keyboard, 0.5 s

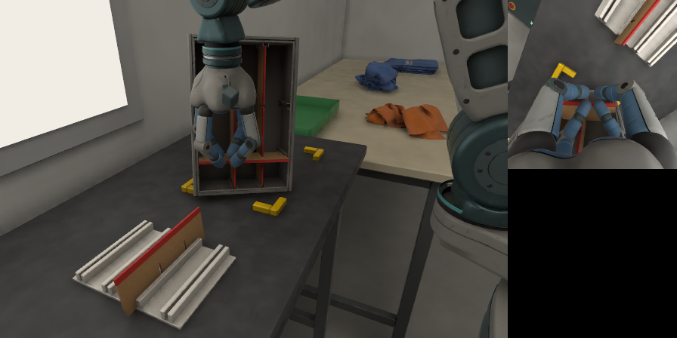R -51 247 547, -1 100 2, -82 -2 57, 17, tips 0 -20 154, 18 0 153, 0 17 151, -16 0 152. Camera 357, 0 44 90, 100 1 0

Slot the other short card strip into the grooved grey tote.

> a36 f9 s90 q36 z16 thumb 0 -9 5 index 11 0 5 middle 0 12 4 ring -11 0 5
